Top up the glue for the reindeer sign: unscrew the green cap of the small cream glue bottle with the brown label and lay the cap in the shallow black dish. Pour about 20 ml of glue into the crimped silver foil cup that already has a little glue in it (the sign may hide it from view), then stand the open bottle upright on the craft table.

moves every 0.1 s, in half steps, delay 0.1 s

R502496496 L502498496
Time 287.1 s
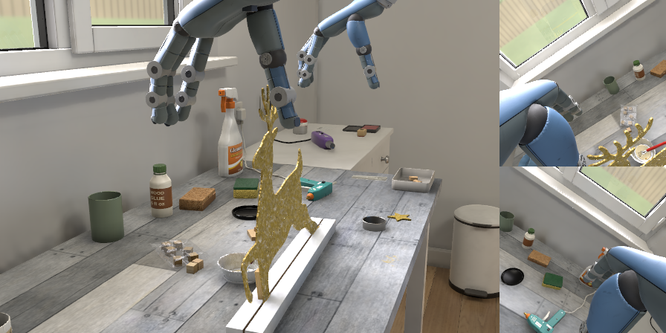C514 R556537615500600500409500540154t526483696i537667699m507668700r478668694e663397571 L492534460500600500591500460153t526517696i537333698m507332700r478331694e591390408

hold
Li501500500m501500500r500517502
Li503500500m502500500r500566490
Li504500500m503500500r502593454
Lm503500500r504577417
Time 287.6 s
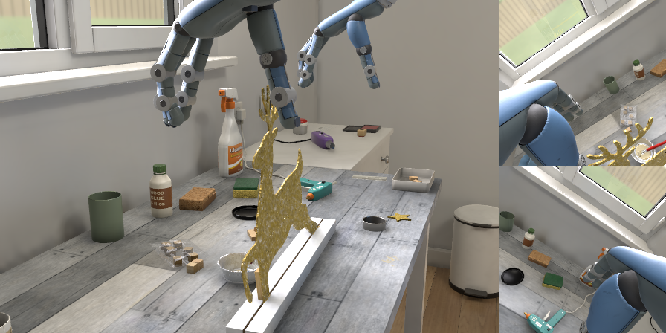C514 R556537615500600500409500540154t526483696i537667699m507668700r478668694e663397571 L492534460500600500591500460153t526517696i539333699m509332700r478380690e591390409

Lr504534428
hold
Lr500500489
hold
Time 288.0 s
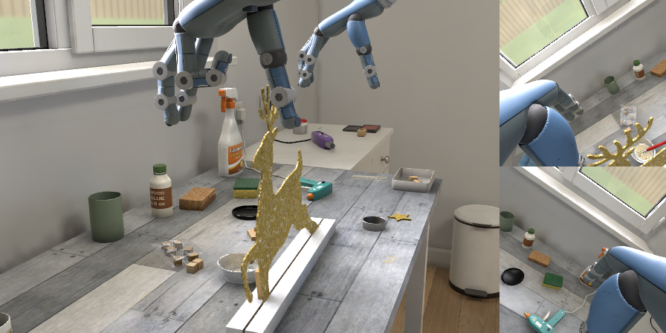C514 R556537615500600500409500540154t526483696i537667699m507668700r478668694e663397571 L492534460500600500591500460153t526518696i541333699m511332700r482435609e591390409

hold
Ri501500500m501500500r500484502
Ri503500500m502500500r500434490
Ri504500500m503500500r502407454
Rm503500500r504422417
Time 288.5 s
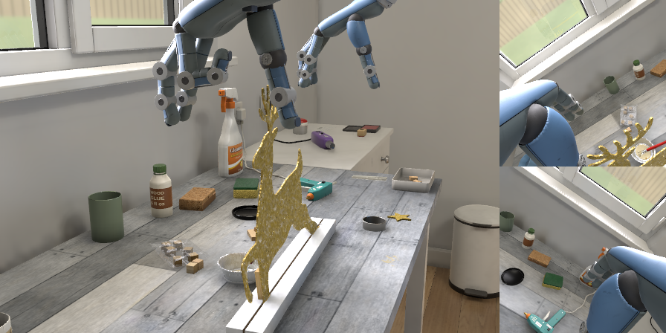C514 R556537615500600500409500540154t526483696i538667699m508668700r478641695e663397571 L492534460500600500591500460153t526518696i541333699m511332700r481436606e591390409

Rr504466428
hold
Rr500500489
Rt500501500i501498501m500499500
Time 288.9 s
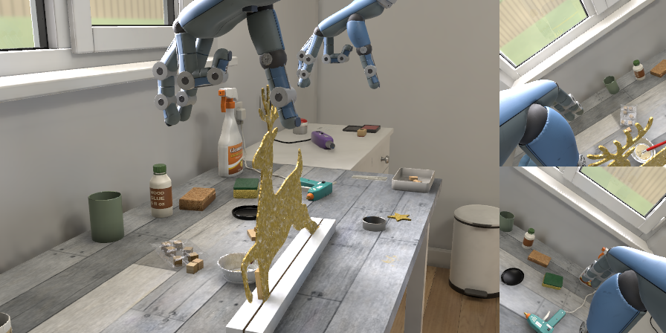C514 R556537615500600500409500540154t526482696i541667699m511668700r482565609e663397571 L492534460500600500591500460153t526518696i541333699m511332700r481436606e591390409

R488504492498504504500t500509502i501487501m500491500r500500499
R467516485493512511500t500514502i500485501m500488500
R443532474488520520500t500514502i500489500m500488500
R421544466483526529500t500508500i500490499m500488500
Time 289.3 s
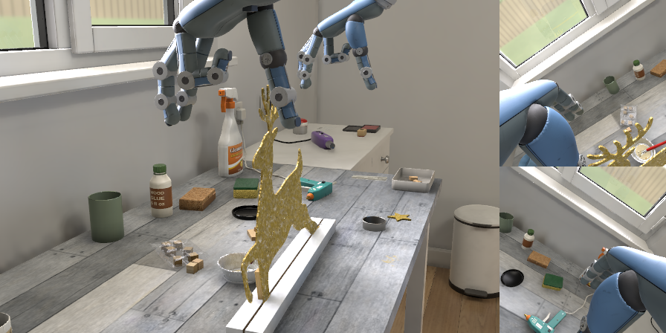C514 R555538614498600499409499542142t526489698i542654700m511660700r482565607e662397571 L492534460500600500591500460153t526518696i541333699m511332700r481436606e591390409

R404556457479532535500i500489500m500488500
R389566451476538540500t500500498i500489500m500488500
R379574446474542544500t500504498i500487500m500488500
R373578441472544548500t500510500i500495500m500488500
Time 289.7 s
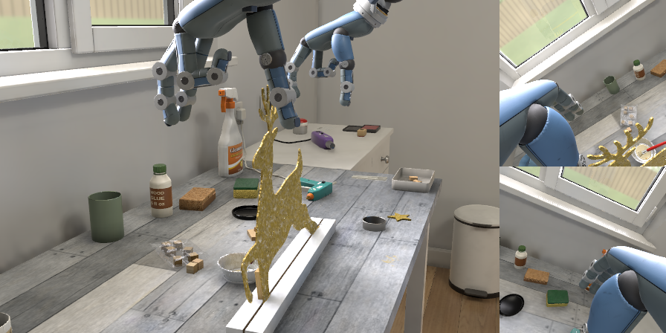C514 R540546608482598489418491556118t527499698i542641700m511644700r482565607e652404574 L492534460500600500591500460153t526518696i541333699m511332700r481436606e591390409

R370582438472546551500t500511500i500495500m500495500
R369582436472546551500t500511500m500495500
R367584437470546549500t500511500i500497500
R367584437470546549500t500509500i500494500m500493499r500500498
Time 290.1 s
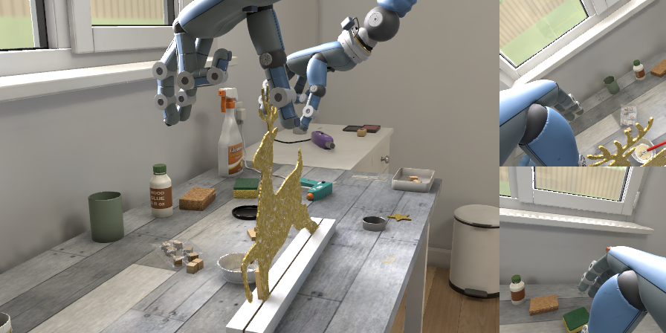C514 R519558599456588482437484576098t527510698i542633700m511634700r482565607e637420576 L492534460500600500591500460153t526518696i541333699m511332700r481436606e592390409

R368586434470544549500t500502500i500499500m500499500r499500500
R366588433470546549500t500507500i500497500m500497500r500500499
R369586433472544548500t499500500i500502500m500503501r500500501
R372584433472544548500i500502500
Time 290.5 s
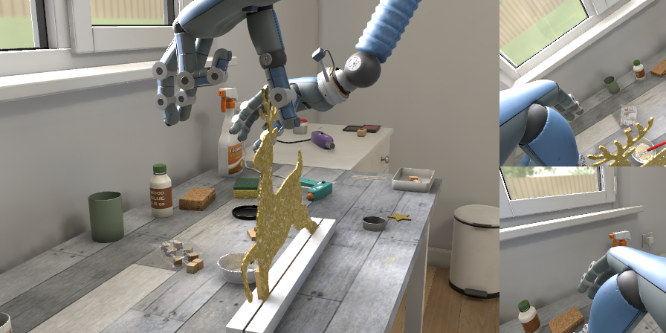C514 R497570589432571483461485591086t527518698i542630700m511630699r481565606e620443576 L492534460500600500591500460153t526518696i541333699m511332700r481436606e592390409

R384576439474540544500t500497500
R395568443476536540500
R413556452481530533500
R427546461484526528500
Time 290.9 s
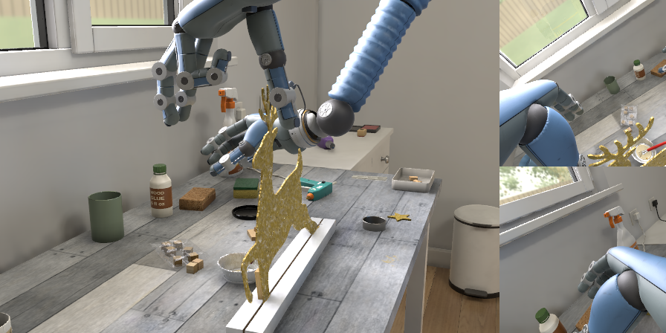C514 R476582580415552491485493599088t526518698i542631700m511632700r482565607e607470567 L492534459500600500591500460153t526518696i541333699m511332700r481436606e592390409

R451532470489518522500 L503496500
R472516481493512513500
hold
hold
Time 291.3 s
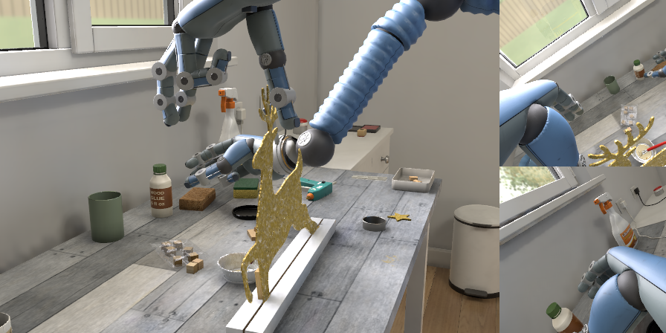C514 R466588575408540498497499600088t526518698i542632700m511632700r482565607e602488558 L492534459500600500591500460153t526518696i541333699m511332700r481436606e592390409

R503496500
hold
hold
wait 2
R506494501
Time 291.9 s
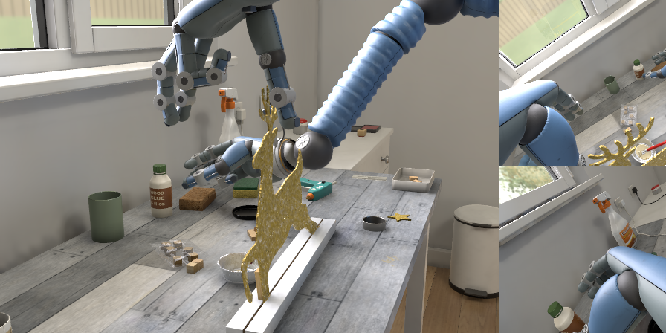C514 R466588574408539498498500600088t526518698i542632700m511632700r482565607e601489558 L492534459500600500591500460153t526518696i541333699m511332700r481436606e592390408

R507492502
hold
R504494502
hold
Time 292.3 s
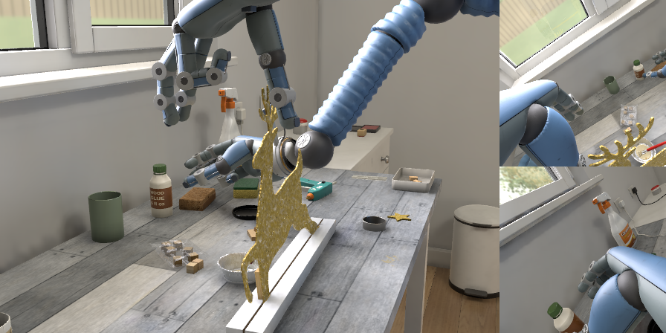C514 R466588575408539498498500600088t526518698i542632700m511632700r482565607e601488558 L492534459500600500591500460153t526518696i541333699m511332700r481436606e592390408

hold
R477508500t500505500i500495500m500494500
R450518502
R424528502t500505500i500495500m500494500
R419530501t500504500i500495500m500494500
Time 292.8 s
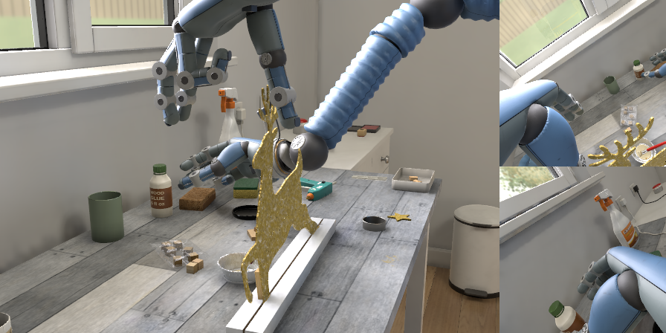C514 R461590575408539498498500600079t526522698i542627700m511627700r482565607e601491557 L492534459500600500591500460153t526518696i541333699m511332700r481436606e592390409

R428526499t500504500i500495500m500494500
R445520498t500504500i500495500m501494500 L504496499
R463512499t500504500i500495500m501494500
R480504498t500504500i500495500m500494500
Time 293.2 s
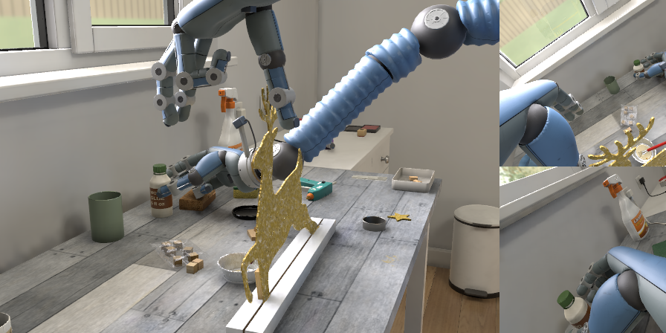C514 R449595575408539497497500600068t527526698i542621700m511620700r482565607e600506547 L492534459500600500591500460153t526518696i541333699m511332700r481436606e592390409

R492500499t500504500i500495500m500494500
Rt500504500i500495500m500494500
R504496499t500505500i500495500m500494500
Rt500505500i500495500m500500499
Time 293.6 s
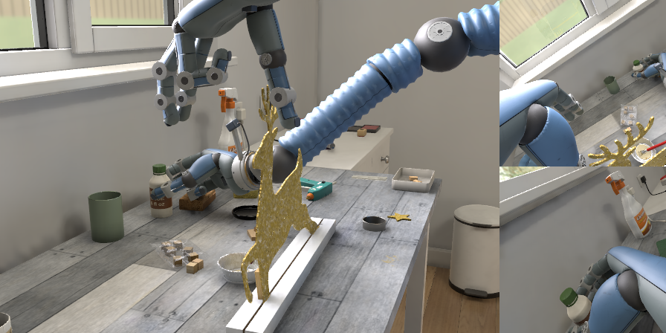C514 R447596575408539498498500600057t527531698i542615700m511612700r482565607e600512543 L492534459500600500591500460153t526518696i541333699m511332700r481436606e592390408

Rt500505500i500495500
Rt500505500i500495500
Rt499505500i500495500m500501500
Rt500507498i500496499m500497499r500500499
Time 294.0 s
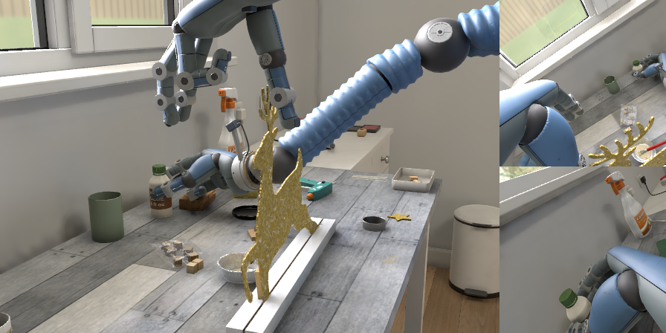C514 R447596575408539498498500600049t527536698i542610700m511613699r482565607e600513542 L492534459500600500591500460153t526518696i541333699m511332700r481436606e592390408

Rt502522495i499489497m499490497r500500496
Rt504537489i498482494m499483494r500500495
Rt504541487i497478494m499482494r500500495
Rt504541487i497478494m499482494r500500495
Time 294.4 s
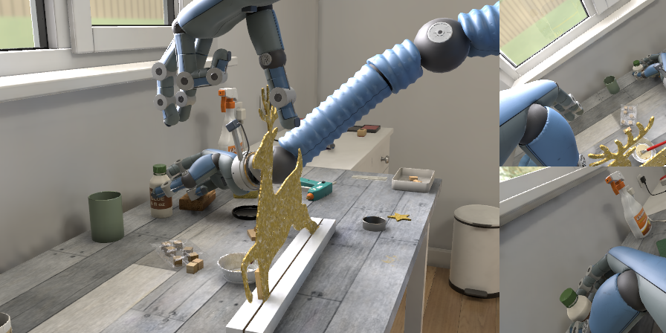C514 R447596575408539498498500600044t527540697i542609699m511610698r482565602e600513542 L492534459500600500591500460153t526518696i541333699m511332700r481436606e592390408

Rr500501495
Rr500501496
R507492499r500501496 L503492500t500496501i501508501m500504500
R512472498500498500500r500501496 L503478500t500489502i501516501m500512500
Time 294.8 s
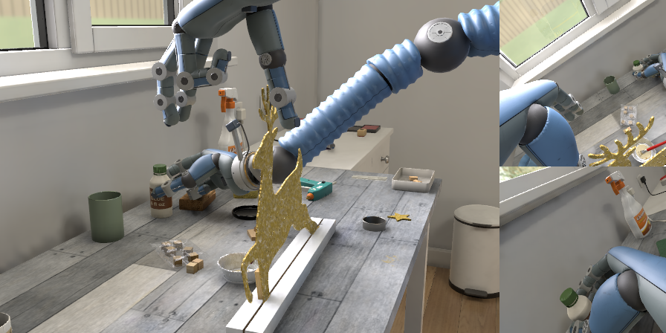C514 R447596575408539498498500600043t526540697i542609700m511610698r481566596e600513542 L492534459500600500591500460153t526518696i541334699m511332700r481436606e592390408

R519450495500496500500 L503458500t500489502m500512500
R538442490500492500500r500501496 L504444502t500486501i500511500m500512500
R559446484500490500500 L504434502t500490500i500512500m500512500
R577460474497486500500r500502498 L504434502t500491499i500512500m500512500
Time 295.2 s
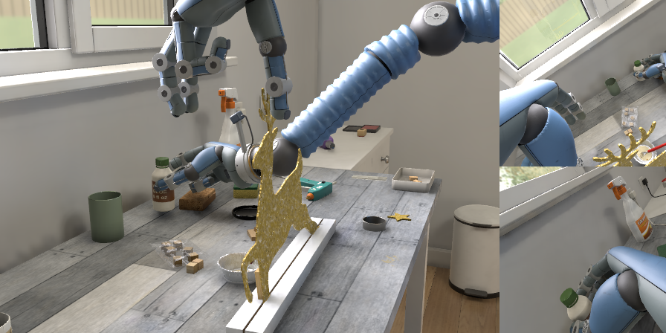C514 R448591574408539497497499600043t526540697i542609700m511610698r481567592e599504547 L492530459500600500591500460130t526504699i542350700m511346700r481436606e594388407

R593466469497482500500 L505430503t500491499i500512500m500512500
R604466463497478500500 L507424505t500490500i500512500m500512500
R620462455497474500500 L522428518500504500500t500488500i500512500m500512500
R634458449497472500500 L543436537500508500500t500489500i500512500m500512500
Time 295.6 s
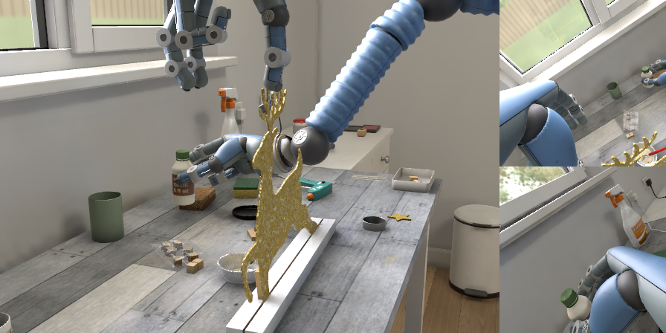C514 R463585568409539489488500599043t526540697i542609700m511610698r481569590e601487557 L492518460500600500591500460097t526490698i542369700m511364700r481436606e600385406

R644456443497470500500 L565458558500514500500t500490500i500512500m500512500
R649456442497468500500 L579478573498516501500t500490500i500511500m500512500
R649458439497466500500 L584498579498518501500t500490500i500505500m500512500
R649460437497466500500 L584512582498518501500t500490500i500503500m500505500
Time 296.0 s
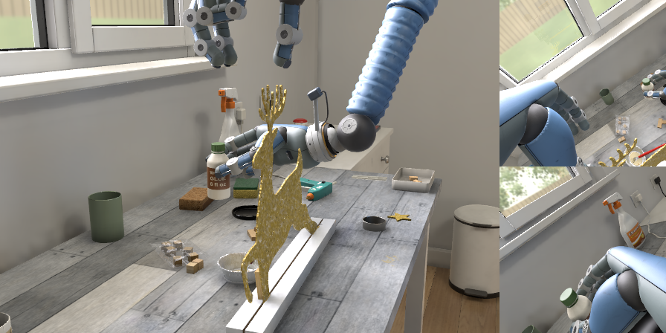C514 R486579560412540476474500596043t526540697i542609700m511610698r481569590e608471569 L501512468500600500589500454069t526476698i542383700m511379700r481436606e607382406

R649464434498466501500 L584522579500518500500t500496500m500501500
R650468431498466501500 L583530577500518500500t501490499i499507499m500506499r500500498
R647472428498466501500 L583536572502518499500t500497500i500501500m500502500r500500501
R646478423498466501500 L582542567502520499500t500495500i500502500m500503500r501500500
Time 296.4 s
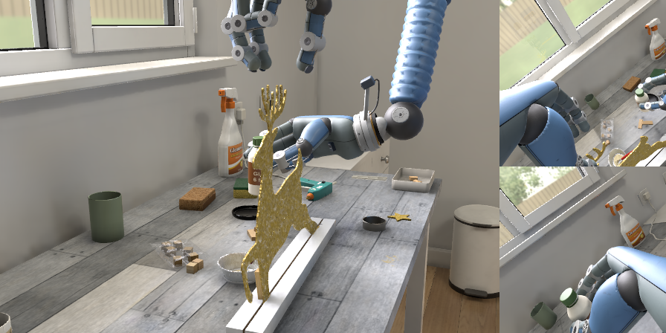C514 R509574550417540462458500591043t526540697i542609700m511610698r481569590e616460579 L513516481499600498584500445053t527466698i541388699m511386699r481435605e612382411

R643486419498466501500 L583550562502520499500t499500500i500497500m500498500r500500501
R640498413498466501500 L582556557502520499500i500498500
R634510405497466503500e517516525 L583562552502518499500
R626524398497466503500e503532516 L582566544502518499500
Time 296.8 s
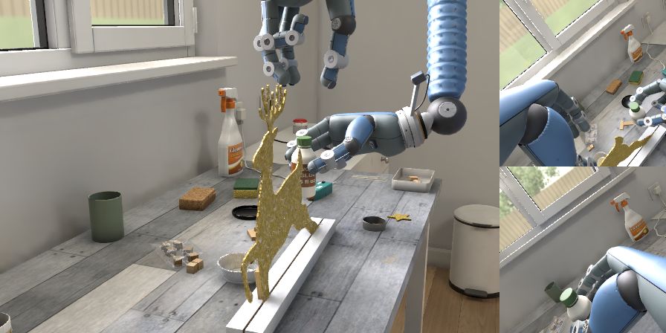C514 R532573538424541449444500583043t526540697i542609700m511610698r481569590e623456586 L526523491499600498578500437053t526465698i542386699m511385699r482436606e612383416

R616538392497466500500 L580572539503518500500
R605548388497466500500 L578576533503518500500
R590556389497468500500 L575580529502518499500
R578558396498470501500 L573584524502516499500
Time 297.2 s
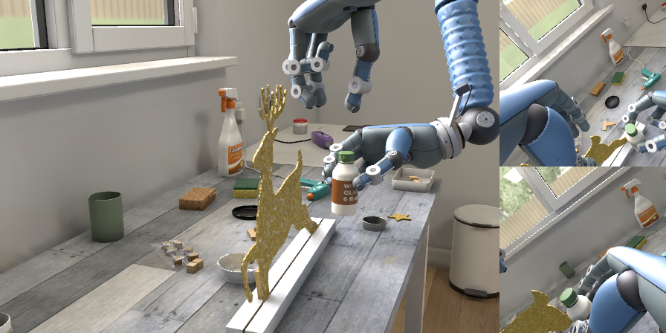C514 R550579522434540437431501572043t526540697i542609700m511610698r481569590e622462587 L538535498498600499571501430054t526465698i542385700m511385699r481436606e611385422

R559560414498476501500t506540487i497477493 L570586520502516499500
R543564435498482501500 L568590517502516499500
R526562459 L563590514500516497500
R515558477 L557588510502514496500
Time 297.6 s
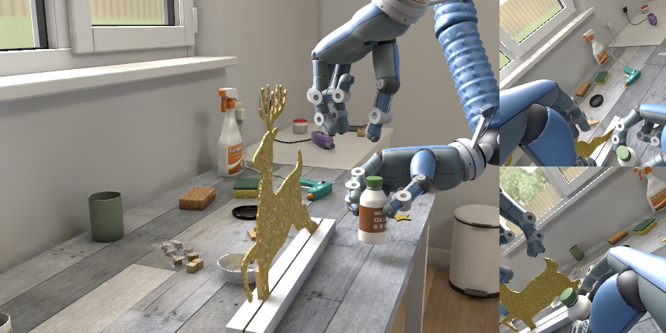C514 R559587510441540430423501564043t527540697i541609699m511609698r481569590e618474585 L547547502498600499566501425054t526465698i542385700m511385699r481436606e607390429

R507544489 L549582507502512496500
R505530496 L545576505502512496500
R502518499 L538568503502510499500
R502510499 L534560501502510499500
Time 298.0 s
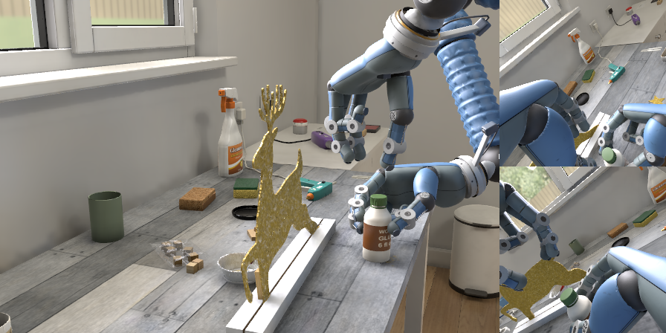C514 R561596507443538428422501562043t527540697i541609699m511609698r481569590e616483584 L556562504499600500560500420054t526465698i542385700m511385699r481436606e600397435

R502508499 L528552500
L524546501502506499500
L517532499
Rt502540488 L510518500
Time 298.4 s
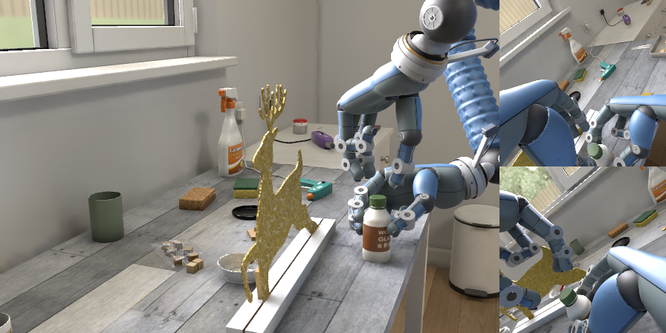C514 R561596507443538428422500562043t529540698i542609699m511609698r481569590e616484584 L560571505499600500556501417054t526465698i542385700m511385699r481436606e595403440

hold
hold
R504506499500500497500
hold
hold
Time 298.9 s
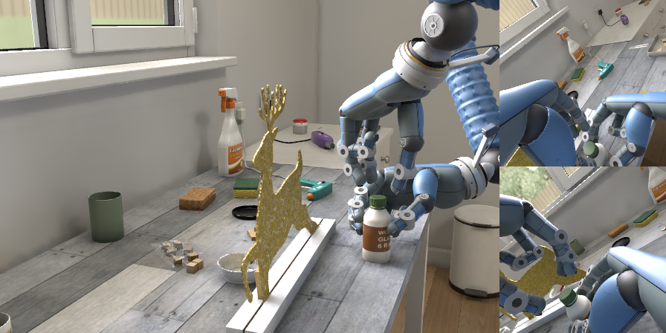C514 R561596507443539428422500562043t528540698i542609699m511609698r481569590e616484584 L561572505500600500556501417054t526465698i542385700m511385699r481436606e593405441

hold
L502496496
L502494496
hold
L502494496
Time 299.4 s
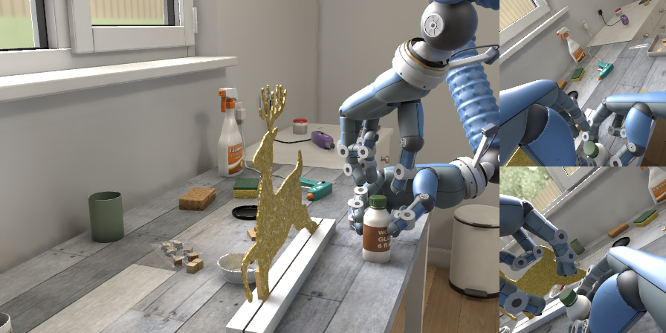C514 R561596507443539428422500562043t528540698i542609699m511609698r481569590e616484584 L561572505500600500556501417054t526465698i542385700m511385699r481436606e593404441

hold
Rt501540487m500484495
hold
hold
L497522497497500500500t500496500i500504500m500504500
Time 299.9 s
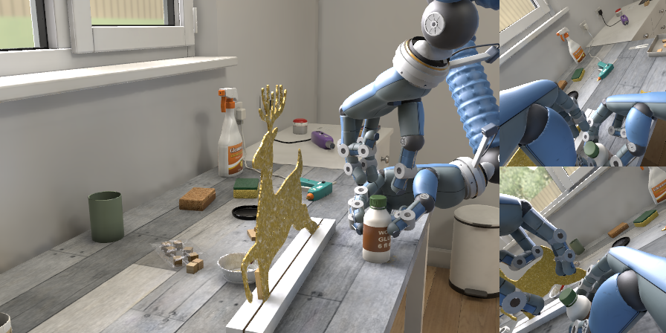C514 R561596507443539428422500562043t528540698i542609699m512609698r481569590e616484584 L561572505500600500556501417054t526465698i542385700m511385699r481436606e593404441

L494544499496500498500t500489500i500511500m500511500
L494558499t500489500i500511500m500511500
L494552499t500490500i500512500m500511500e455550521
L500536497t500491500i500512500m500511500e459538507
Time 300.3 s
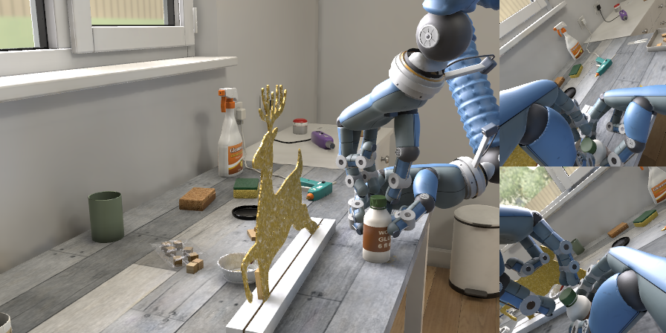C514 R561596507443539428422500562043t528540698i542609699m512609698r481569590e616484584 L560578505501600498556498417033t526455698i542396700m511395699r481436606e591408443

L502520496t500491500i500508500m500511500e463528499
L503510495t500491500i500498499m500505500
R503506500 Lt501495498i499506498m500502499
Lt502479493i498515496m500509495r500499496
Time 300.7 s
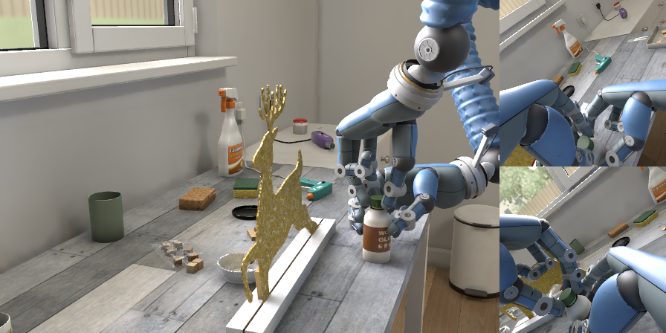C514 R561596507443539428422500562043t528540698i542608699m512609698r481569590e616484584 L560581505501600499556499417020t526449698i542401700m511404700r481436606e587412444

Lt504465486i496524493m499517492r500500495
Lt505460484i496524491m499519491r500500495
Lt505459484i495525491m499519492r500500495
Lm499518492r500499495
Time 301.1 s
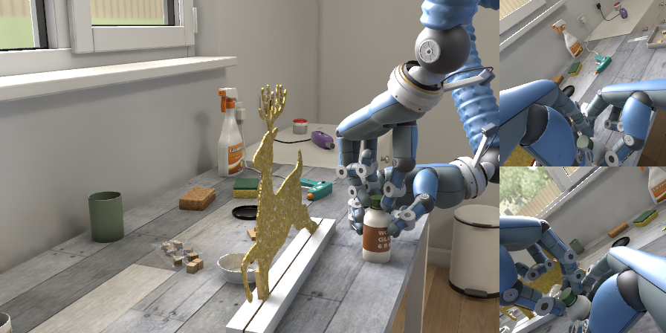C514 R561596507443539428422500562043t528540698i542608699m512609698r481569590e616484584 L560582505500600499556499417017t526447697i543403700m511406698r481435601e586412444

Lr500499496
Lr500499496
Lr500499496
hold
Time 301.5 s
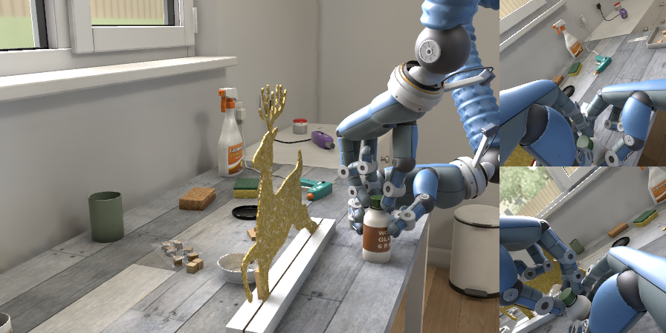C514 R561596507443539428422500562043t528540698i542608699m512609698r481569590e616484584 L560582505500600499556499417017t526447697i542403700m510406698r481434596e586412444

Rt500540487 Lr500499496
hold
Lr500498498
hold
